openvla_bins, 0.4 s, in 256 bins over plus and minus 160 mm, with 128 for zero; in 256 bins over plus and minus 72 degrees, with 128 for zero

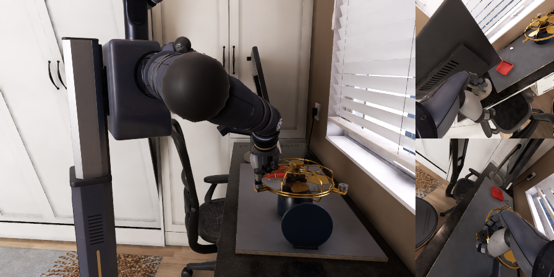R 143 123 825, 2 97 23, 19 -23 95, 18, tips 16 24 124, 15 70 125, 6 43 74, -10 41 66, -22 39 59. L -3 -204 1277, 1 97 23, -100 -1 9, 56, tips 15 -11 124, 23 -83 125, 7 -82 125, -10 -40 66, -21 -39 60. Base. Camera 454, -2 -97 -23

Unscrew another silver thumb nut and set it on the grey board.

128 128 129 128 131 129 46 128 128 128 128 127 128 128 128 128 128 128 128 128 128 128 128 128 128 128 128 128 150 128 128 128 128 128 128 128 128 128 128 128 128 128 128 128 128 128 128
